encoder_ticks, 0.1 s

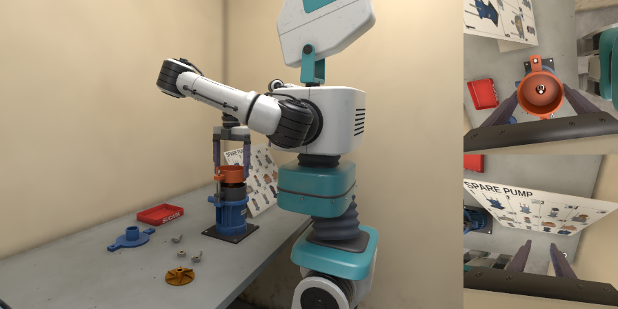R joints 145 78 -125 116 -73 102 -144, 352 -385 289, 0 0 -100, 0 -100 0, 50. L joints 111 13 -99 107 -71 80 -1, 352 -5 223, 0 0 -100, -100 2 0, 110. Torso joints 395. Base. Camera -190 880 457, 51 -84 -16, -85 -52 1
3695,2940,624,3367,1218,3214,411,50,3313,2195,917,3266,1238,2959,2041,110,395,0,0,2048

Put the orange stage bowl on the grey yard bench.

3695,2940,623,3367,1218,3214,411,50,3350,2200,958,3244,1284,3006,2026,100,395,0,0,2048
